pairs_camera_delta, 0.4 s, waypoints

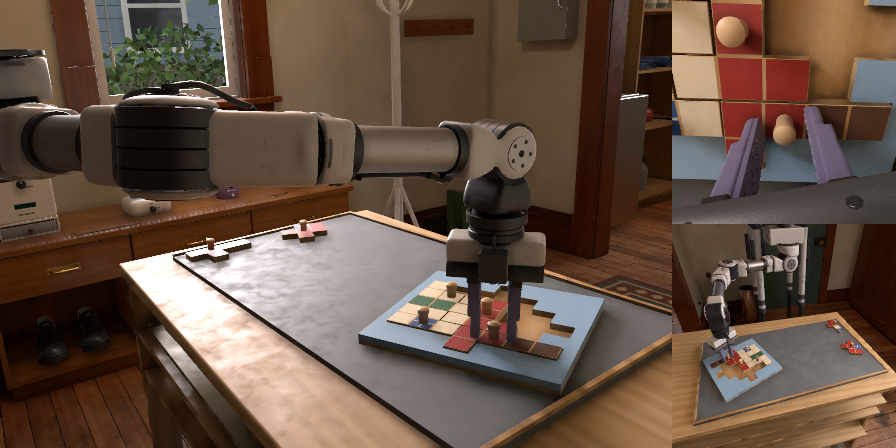R 196 129 735, 5 96 29, 95 4 -31, 32. Base. Camera 382, -5 -96 -28

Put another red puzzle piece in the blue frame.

position x=-4 y=-30 z=-5 | base forward=+0 left=+0 turn_left=+0.0
